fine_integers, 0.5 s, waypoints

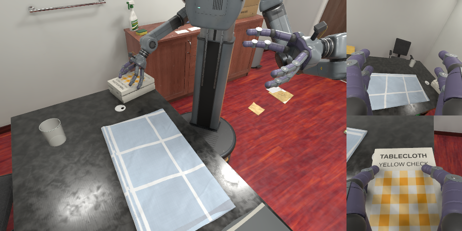R 309 -437 89, 65 -32 -69, -43 -90 0, 97, tips 22 -67 180, 22 49 178, -22 91 173, -22 -94 171. L 630 285 511, 53 -84 -7, -80 -53 29, 151, tips 22 88 176, 22 -88 176, -22 -88 176, -22 88 176. Camera 1270 272 784, -70 -29 -65, -38 92 0
30863,-43744,8923,26662,-6065,11456,9728,2211,-6733,18006,2211,4915,17775,-2211,9133,17264,-2211,-9443,17122,62982,28492,51143,17229,-6430,13637,15130,2211,8762,17588,2211,-8770,17584,-2211,-8770,17584,-2211,8770,17584

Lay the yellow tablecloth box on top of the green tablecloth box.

30818,-43694,7901,26714,-5954,11478,9727,2211,-6740,18003,2211,4883,17773,-2211,7149,17885,-2211,-7465,17830,62965,28488,51153,17226,-6432,13640,15130,2211,8762,17588,2211,-8770,17584,-2211,-8770,17584,-2211,8771,17584
